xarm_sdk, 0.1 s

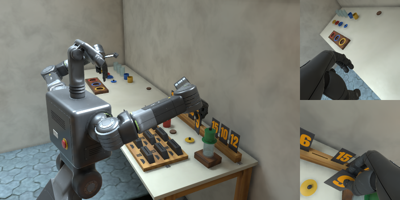R 631 -133 183, 0 0 -100, 87 -49 0, 0, tips 15 38 124, 23 52 125, 6 52 125, -10 42 56, -22 42 51. L 425 500 289, 0 0 -100, -57 -82 0, 49, tips 15 -15 125, 24 -79 126, 6 -78 125, -10 -40 66, -21 -39 60. Base. Camera -403 -976 850, 58 71 -40, 77 -64 -1
right.set_servo_cartesian([631.5, -133.4, 182.6, -179.9, 0.2, 60.8])
right.set_gripper_position(0)
right.move_thumb(15.1, 37.9, 124.1)
right.move_index(23.3, 51.5, 125.5)
right.move_middle(5.9, 52.4, 125.1)
right.move_ring(-9.7, 42.4, 56.4)
right.move_little(-22.1, 41.6, 50.9)
left.set_servo_cartesian([425.5, 499.9, 289.2, 179.9, -0.1, -34.9])
left.set_gripper_position(430)
left.move_thumb(15.0, -15.0, 124.5)
left.move_index(23.9, -78.8, 125.7)
left.move_middle(6.3, -78.2, 125.2)
left.move_ring(-10.0, -40.1, 66.3)
left.move_little(-21.1, -39.3, 59.6)
base.move(0.0, 0.0, 0.0)

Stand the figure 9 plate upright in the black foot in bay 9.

right.set_servo_cartesian([605.3, -110.0, 183.5, -180.2, 0.0, 61.8])
right.move_thumb(16.3, 46.0, 121.2)
right.move_index(22.1, 46.7, 123.6)
right.move_middle(5.6, 48.5, 123.1)
right.move_ring(-9.8, 41.8, 56.9)
right.move_little(-21.6, 41.8, 51.4)
left.set_servo_cartesian([425.2, 500.0, 289.4, 179.9, -0.1, -34.9])
left.set_gripper_position(429)
left.move_thumb(15.2, -14.5, 124.5)
left.move_index(23.9, -78.4, 125.7)
left.move_middle(6.2, -77.5, 125.2)
left.move_ring(-10.2, -40.4, 65.6)
left.move_little(-20.8, -39.3, 59.6)
base.move(0.2, 0.2, 0.0)
